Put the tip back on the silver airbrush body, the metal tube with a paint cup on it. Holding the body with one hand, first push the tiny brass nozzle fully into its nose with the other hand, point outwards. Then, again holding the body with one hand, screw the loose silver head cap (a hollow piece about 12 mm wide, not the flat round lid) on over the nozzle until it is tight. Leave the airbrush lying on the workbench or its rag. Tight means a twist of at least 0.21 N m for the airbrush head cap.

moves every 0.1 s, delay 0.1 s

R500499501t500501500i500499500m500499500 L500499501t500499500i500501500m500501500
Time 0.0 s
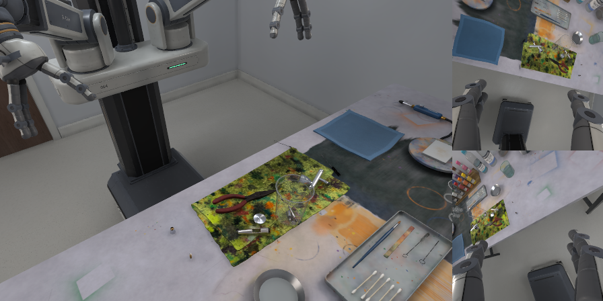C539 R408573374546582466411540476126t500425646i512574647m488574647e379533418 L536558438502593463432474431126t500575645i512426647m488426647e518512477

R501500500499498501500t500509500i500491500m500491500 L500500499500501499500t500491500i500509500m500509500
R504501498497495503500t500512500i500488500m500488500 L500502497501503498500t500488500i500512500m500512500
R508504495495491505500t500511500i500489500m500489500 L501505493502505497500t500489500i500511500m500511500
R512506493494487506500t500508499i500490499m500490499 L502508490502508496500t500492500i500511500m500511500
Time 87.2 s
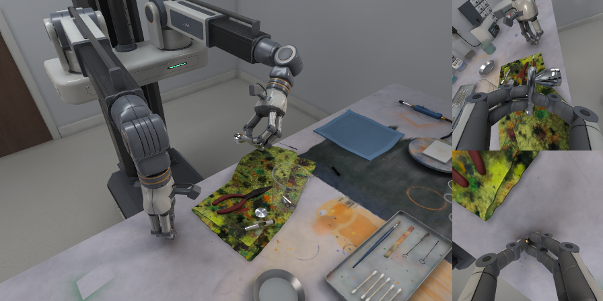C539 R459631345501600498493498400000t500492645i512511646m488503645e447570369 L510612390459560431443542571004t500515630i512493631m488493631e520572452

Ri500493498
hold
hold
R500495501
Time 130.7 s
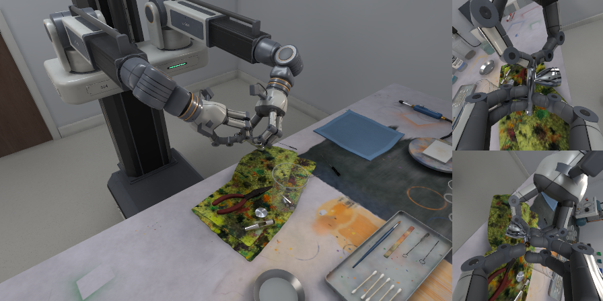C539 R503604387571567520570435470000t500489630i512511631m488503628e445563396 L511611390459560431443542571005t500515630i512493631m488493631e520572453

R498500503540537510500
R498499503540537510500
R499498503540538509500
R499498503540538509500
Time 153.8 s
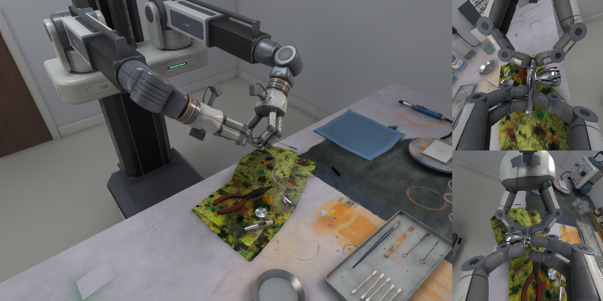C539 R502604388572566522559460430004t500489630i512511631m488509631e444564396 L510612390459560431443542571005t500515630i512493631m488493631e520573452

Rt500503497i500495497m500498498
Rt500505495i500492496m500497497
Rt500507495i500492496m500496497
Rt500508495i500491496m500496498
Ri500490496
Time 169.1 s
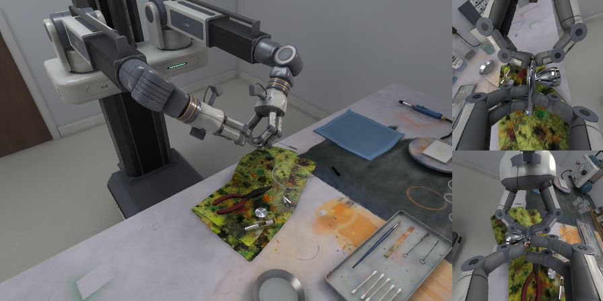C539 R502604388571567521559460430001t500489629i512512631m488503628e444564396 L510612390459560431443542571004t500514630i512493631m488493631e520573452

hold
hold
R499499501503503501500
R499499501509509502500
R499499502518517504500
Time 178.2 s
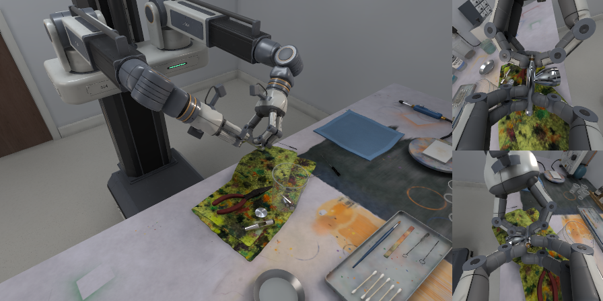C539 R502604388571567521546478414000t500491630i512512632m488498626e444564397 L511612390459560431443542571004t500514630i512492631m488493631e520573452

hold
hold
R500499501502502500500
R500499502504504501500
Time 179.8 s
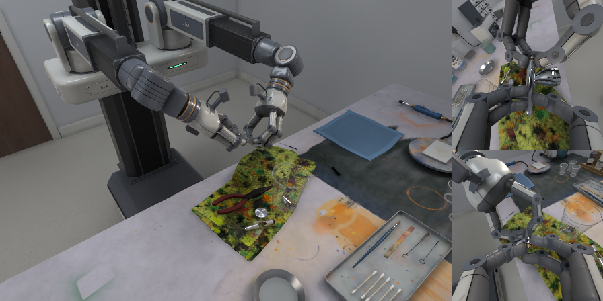C539 R501604389571567521521507403000t500491630i512512633m488498626e444564398 L510612390459560431443542571004t500514630i512492631m488493631e520573452

R500498502509508502500
R500499502510510503500
R500499502510510503500
R500499502509507502500
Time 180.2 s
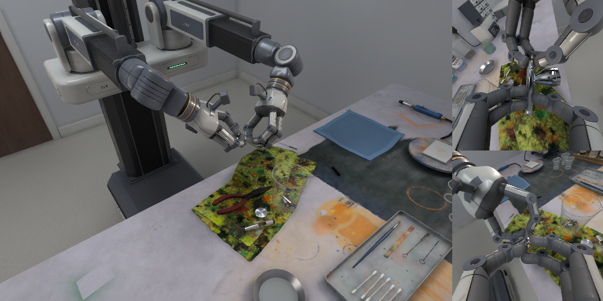C539 R501604389572567521512517402000t500491630i512512633m488498626e444564398 L510612390459560431443542571004t500514630i512492631m488493631e520572452

R500499501506505501500
R500499501503503501500
hold
hold
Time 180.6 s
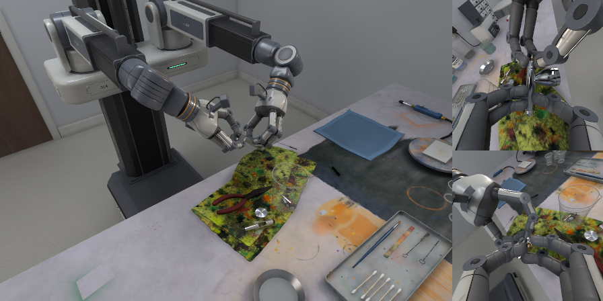C539 R501604390572567520501528404000t500491630i512512633m488498626e444564398 L510612390459560431443542571004t500514630i512492631m488493631e520573452

R500499501502502500500
R500499501505504501500
R500498502508506502500
R500498502509508502500
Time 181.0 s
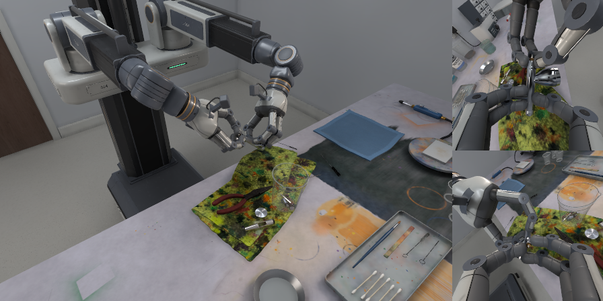C539 R501604390572567520498532405000t500491630i512512633m488498626e443564398 L510612390459560431443542571004t500514630i512492631m488493631e520573452

R500498502510509502500
R500499502510509503500
R500499501509508502500
R500499501506506502500
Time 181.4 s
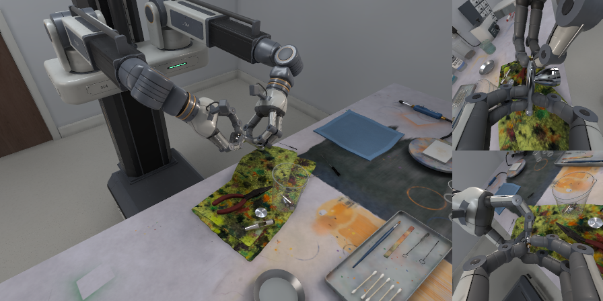C539 R501604390572566521485544411000t500491631i512512633m488498626e443564398 L510612390459560431443542571004t500514630i512493631m488493631e520572452

R500499501503503501500
hold
hold
R500499502503502500500
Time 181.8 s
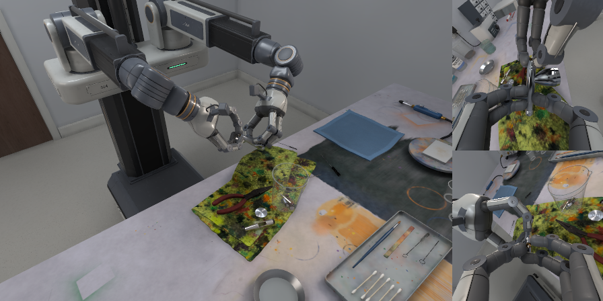C539 R501604390572567520479549415000t500491631i512512633m488498626e444564399 L510612390460560431443542571004t500514630i512492631m488493631e520573452

R500498502506505501500
R500498502509508502500
R500498502511510503500
R500498502512511504500
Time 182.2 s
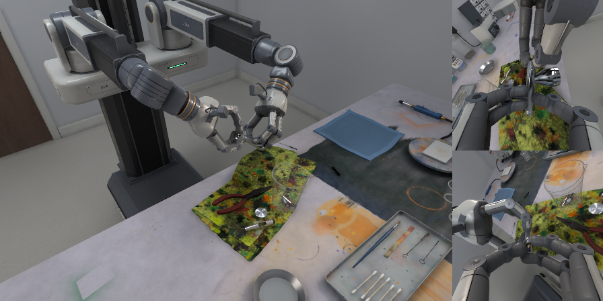C539 R502604390572566521471556422000t500491631i512512633m488498626e443564399 L510612390459560431443542571004t500514630i512493631m488493631e520572452

R500498502512511503500
R500498502510510502500
R500499501508507502500
hold
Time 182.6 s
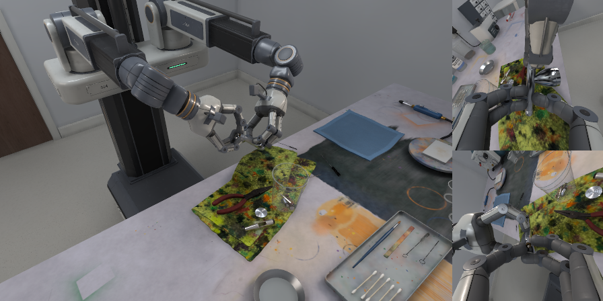C539 R502603390572566520458565437000t500491631i512512633m488498626e443563399 L510612390459560432443542571004t500514630i512492631m488493631e520572452

R500499501
R500499501500501500500
hold
hold
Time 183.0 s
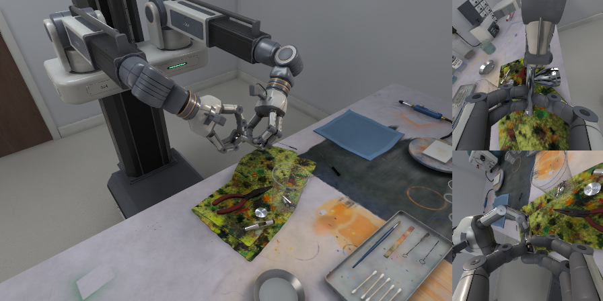C539 R502603390572566520456566439000t500491631i512512633m488498626e444563399 L510612390459561432443542571004t500514630i512492631m488493631e520572452

R500499502505504501500
R500498502509507502500
R500498502511509502500
R500498501510509502500
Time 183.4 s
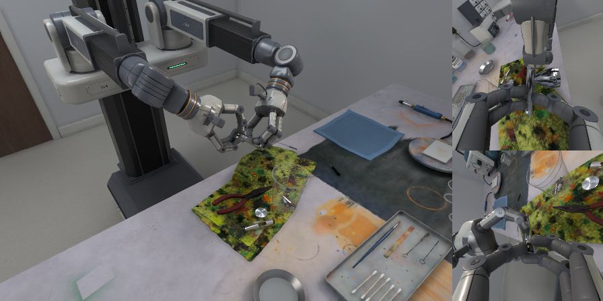C539 R502603391572566520451570448000t500491631i512512633m488498626e444563399 L510612390459561432443542571004t500514630i512492631m488493631e520572452

R500499501506506502500
hold
hold
R500499502505504501500t500519485i500475483
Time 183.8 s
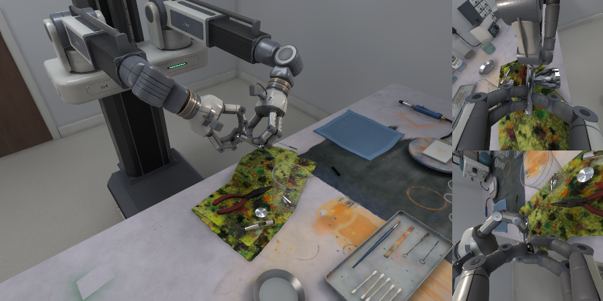C539 R502603391572567520446572456000t500491631i512512633m488498626e444563399 L510612390459561432443542571004t500514630i512492631m488493631e520572452

R500498502509508502500
R500498502511510502500
R500498501510509502500
R500499501506506502500
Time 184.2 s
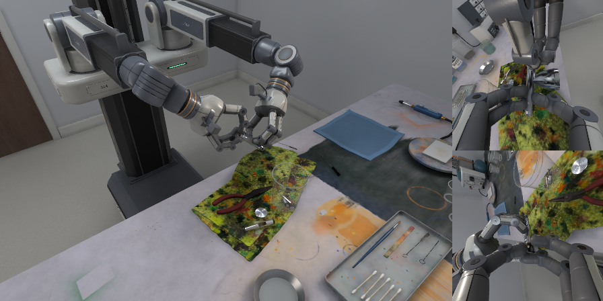C539 R502603391572566520440574471000t500491631i512512633m488498626e444563399 L510612390459561432443542571004t500514630i512492631m488493632e520572452

hold
R500499501501501500500
hold
Rt500515489i500481488m500494496 Li500516488
Rt500505497i500493497m500498499
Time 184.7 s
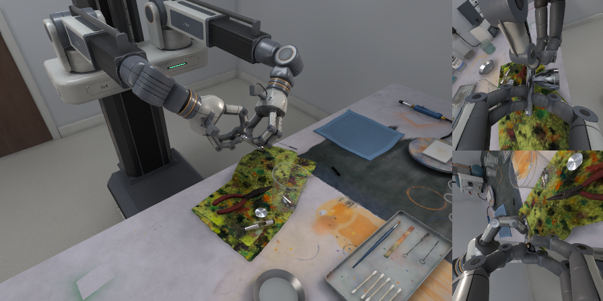C539 R502603391572566520438575476000t500491631i512512633m488498626e444563400 L510612390459561432443542571004t500514630i512492631m488493632e520572452

Rt500499500i500501500m500501500
Rt500498500i500502500m500502500
Rt500497500i500504500m500503500 Li500515491m500516489
R499498501t500492499i500508499m500513501 Lt500479485i500514492m500516490
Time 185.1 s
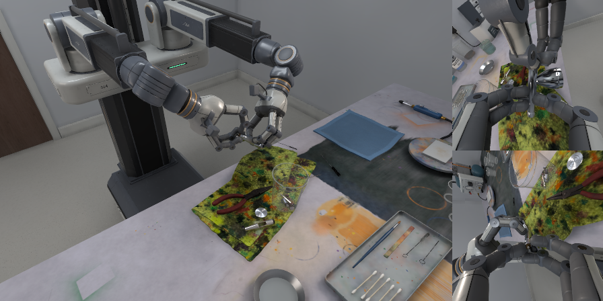C539 R502603391572566520438575476000t500489631i512512633m488499627e444563400 L510612390459561432443542571002t500514630i512495629m488495629e520572452

R499498501t500492500m500515502
Rt500494499i500503498m500514503
Rt500498499i500500499m500509503
Rm500505502
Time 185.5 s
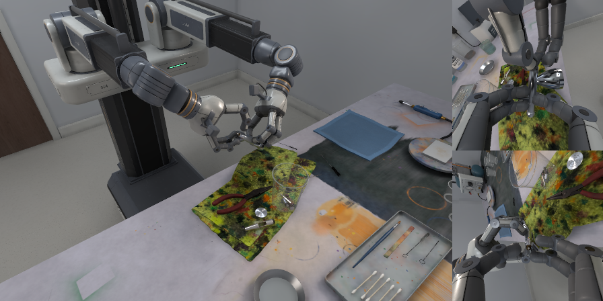C539 R502603391572566520438575476017t500482630i512519632m488512629e444563400 L510612390459560431443542571001t500514631i512495630m488495630e520572452

Ri500499500
hold
Rm500501500
hold
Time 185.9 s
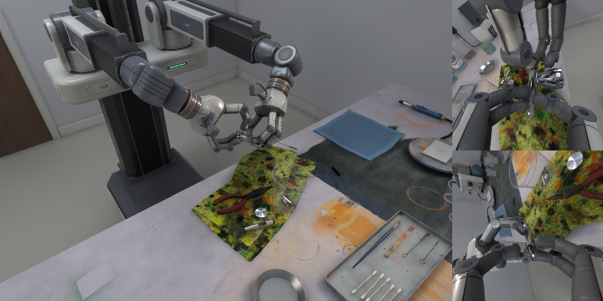C539 R502603391572566520438575476019t500481629i512518631m488517630e444563400 L510612390459560431443542571001t500513631i512495630m488495630e520572452

hold
R494499500502501499500 L496499501502502499500
R489500500504504498500 L493501501504504498500
R482502500507506496500 L488503500507506496500t500480483m500516490
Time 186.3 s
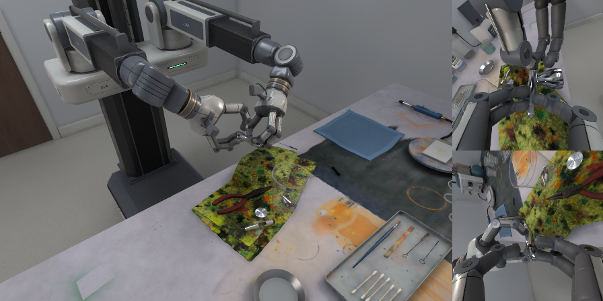C539 R502603391573566520438575477019t500481629i512518631m488517630e443563399 L510612390459561432444541572001t500513631i512495630m488495630e520572452

R479505500510508495500 L485505500510507495500
R479507500511508495500 L483505500511508495500
R481508501511508495500 L483505500511509495500
R481509501511509495500 L484506501511509495500
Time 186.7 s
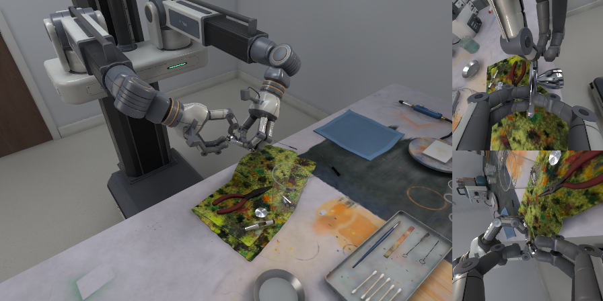C539 R495605390578560520441580491019t500481629i512518631m488517630e434569400 L505614390457570443452536580001t500513630i512495630m488495630e516569445

R481509501511509495500 L483506500511509495500
R481509501510509495500 L483506500511509495500
R481509502510508495500 L483505500511508494500
R481509502511508495500 L483505500510508494500
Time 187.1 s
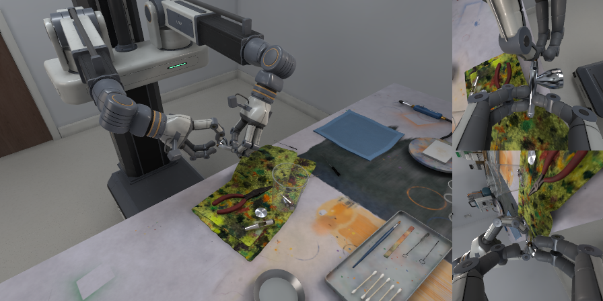C539 R488609390584551519447584512019t500481629i512518631m488517630e424576401 L498617390456581461465525590001t500513630i512495630m488495630e512567435

R481509502511509495500 L483505500510509495500
R482509502510509495500 L483506500511509495500
R482510502510508495500 L483506500511509495500
R482509502511508495500 L483506500511508495500
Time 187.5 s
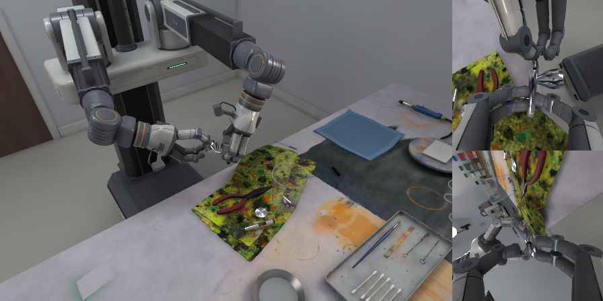C539 R479613390590541514457584533019t500481629i512518631m488517630e414584405 L491621390460590481480511597001t500513630i512495630m488495630e505566425

R482510502511508495500 L483507500511508495500t500479482i500514491m500515491
R485514503509507496500 L485512500509507496500
R490519502506506497500 L489516501507506497500
R496518502503503498500 L494516501
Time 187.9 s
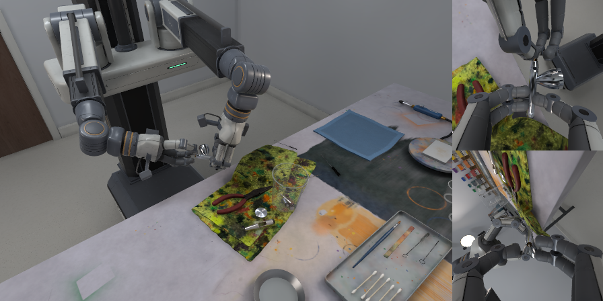C539 R473618391594533510466581548019t500481629i512518631m488517630e407592408 L485624390464593498490498600001t500513630i512495630m488495630e497567415

R500515502501501499500 L498514501501501499500
R502511501 L499511501
R502508501 L499507501
R502506501 L500504501
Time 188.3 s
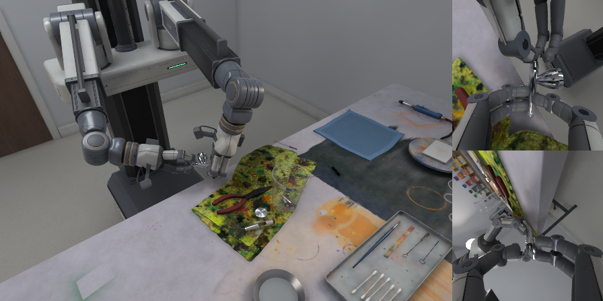C539 R472626391595530508470579553019t500481629i512518631m488517630e406599409 L483632391466594504494494600001t500513631i512495630m488495630e495573412

R502504502 L500502501
hold
hold
hold
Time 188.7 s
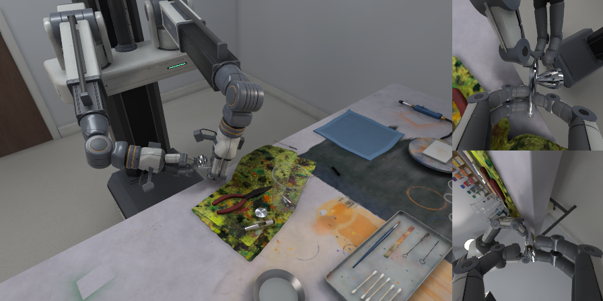C539 R472628391595530508470579553019t500481629i512518631m488517630e407601409 L483634391466594504494494600001t500513631i512495630m488495630e495574412

R500498502495499500500t500505500i500495500m500495500 Lt500479481m500515492
R501498504491497500500
R501498504489497500500i500494499m500495500 L500499501
R501499503491497499500t500503500i500494499m500495500
Rt500503500i500495500m500495500
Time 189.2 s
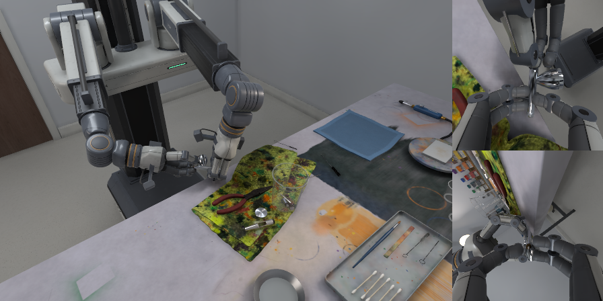C539 R473628392595531508469583546011t500485629i512514631m488514631e407600410 L483634391466594504494494600001t500513630i512495630m488495630e495574412

R500499501498500500500t500503500i500500501m500495500
R500498501t500504500i500501500m500495500
Rt500504500m500495500
Rt500499500i500499500m500500499
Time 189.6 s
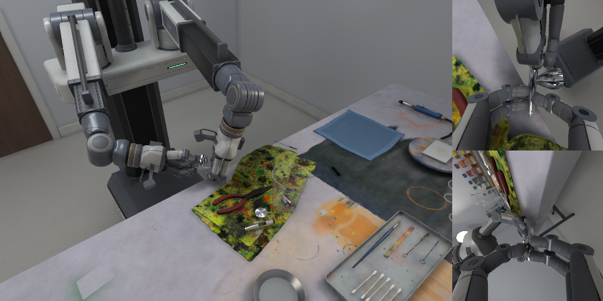C539 R473628392595531507469586540003t500489630i512511631m488508631e407600410 L483634391466594504494494600001t500513630i512495630m488495630e495574412

Rt500505496i500492497m500496497
Rt500512490i500486492m500491493
Rt500518486i500483489m500487491
Rm500490493
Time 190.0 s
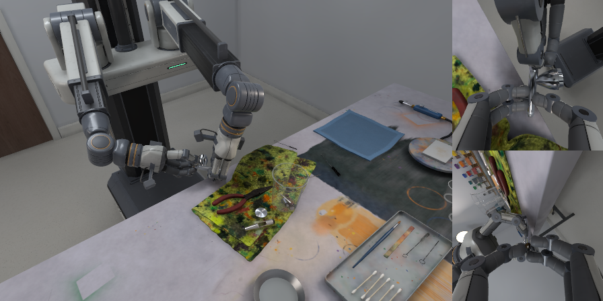C539 R473628392595531507469586540000t500490629i512511631m488503628e407600410 L483634391466594504494494600001t500513630i512495630m488495630e495574412

Rt500518486i500481489m500492496
Ri500480489
Rt500518486
Rt500516489i500482491m500495497 Lt500479480i500514492m500514493
Rt500512492i500485493m500497499
Rt500509494i500487494m500500501
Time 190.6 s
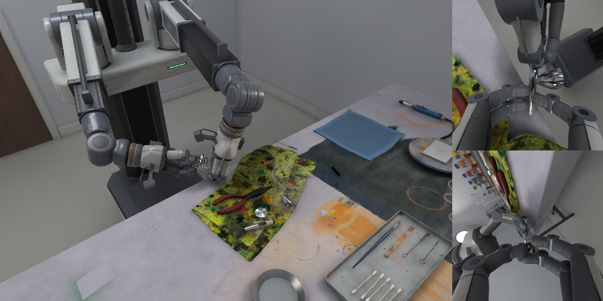C539 R473628392595531507469586540000t500491630i512512632m488498627e407600410 L483634391466594504494494600001t500513631i512495630m488495630e495574412

R501499502t500506496i500490496m500502501
Rt500504497i500491496m500503501
Ri500492497
Rt500503498i500493497m500503501
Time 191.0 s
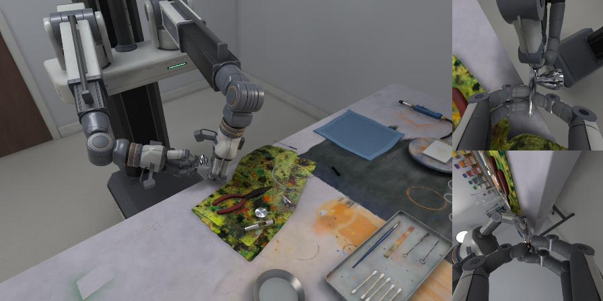C539 R473628392595531507469586540000t500490630i512512632m488500628e407600410 L483634391466594504494494600001t500513631i512495630m488495631e495574412

Rt500503498
Rt500502499i500494498m500502502
Rt500501499i500497499m500500501
Rt500501500i500500501m500499499
Rt500499500i500502500m500500499
Rt500497500i500504500m500502499
Rt500496500i500505500m500504500
